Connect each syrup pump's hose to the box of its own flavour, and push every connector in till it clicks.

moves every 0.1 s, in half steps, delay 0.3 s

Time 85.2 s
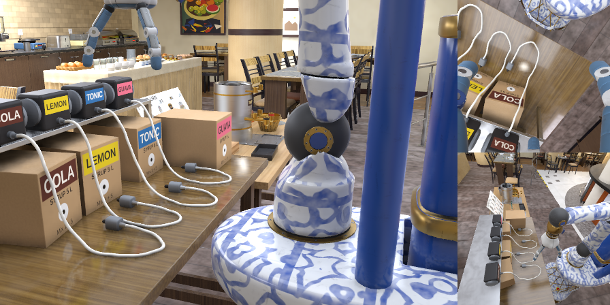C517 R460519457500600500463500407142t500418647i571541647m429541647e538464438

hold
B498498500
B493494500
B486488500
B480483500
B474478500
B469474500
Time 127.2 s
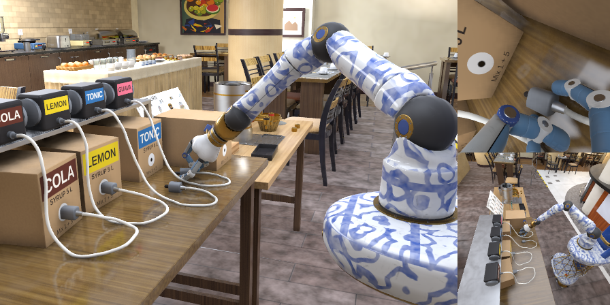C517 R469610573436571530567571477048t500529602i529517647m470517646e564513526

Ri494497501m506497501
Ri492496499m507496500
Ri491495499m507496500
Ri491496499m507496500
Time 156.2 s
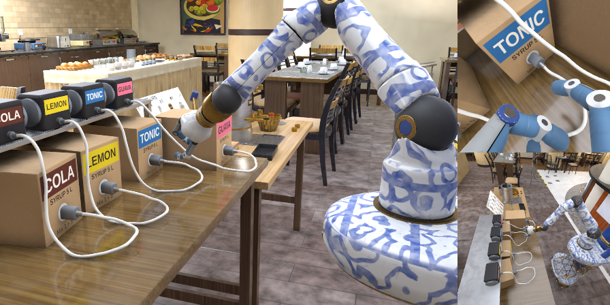C517 R467584554445560558579560513048t500528602i529517647m470517647e563493510

Rt500488514i514508500m486508500
Rt500487512i513508500m487508500
Rt500481518m490506500
Rt500480516i508505500m493505500
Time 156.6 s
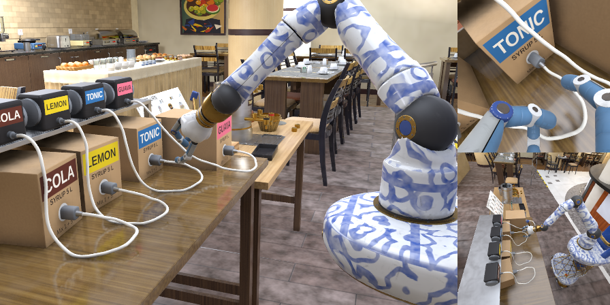C517 R467584554445560558579560513064t500514626i546526648m454526648e563493510

Rt500478514i507504500m494504500
Rt500476512i506503500m494503500
Rt500475510i505503500m495503500
Rt500473507i505503500m495503500
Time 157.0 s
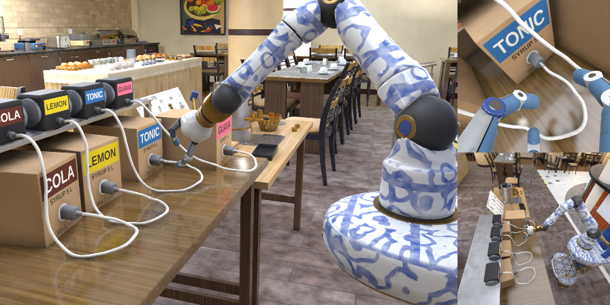C517 R467584554445560558579560513074t500493643i555532648m445532648e563493510

Rt500479503i505503500m495503500
Rt500478501i505503500m495503500
Rt500478499i505503499m495503499
Rt500478498i505503499m495503499
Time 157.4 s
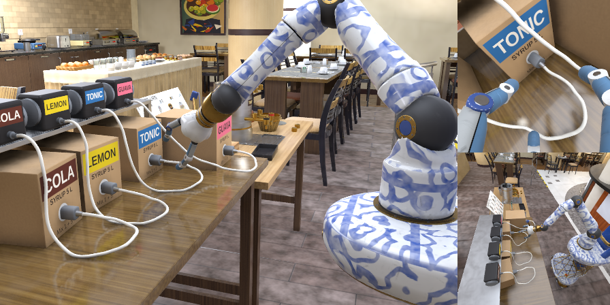C517 R467584554445560558579560513108t500459655i563536648m437536648e563493510

Rt500478496i505503499m495503499
Rt500479494i505503499m495503499
Rt500480493
Rt500488495
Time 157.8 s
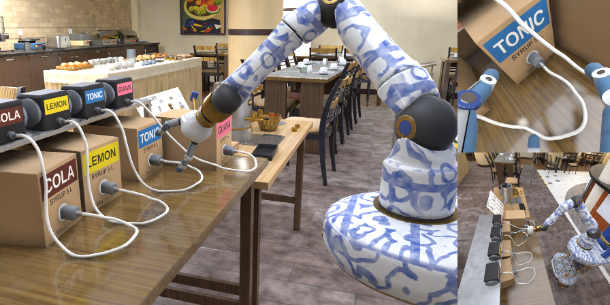C517 R467584554445560558579560513136t500432652i569540647m431540647e563493510

Rt500495498
Rt500500499
Rt500501500
hold
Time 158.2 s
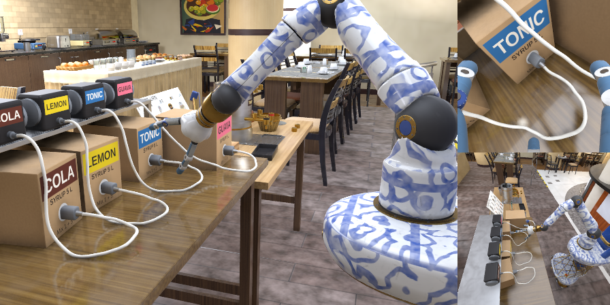C517 R467584554445560558579560513142t500417647i571541647m429541647e563493510

hold
hold
hold
hold
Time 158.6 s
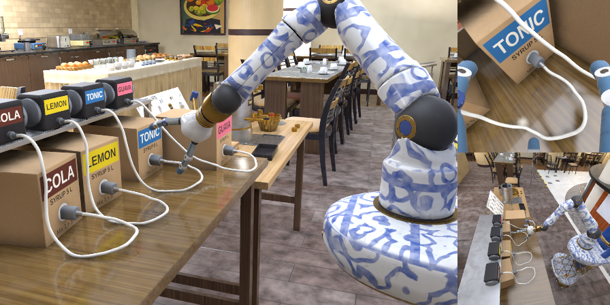C517 R467584554445560558579560513142t500418646i571541647m429541647e563493510

done
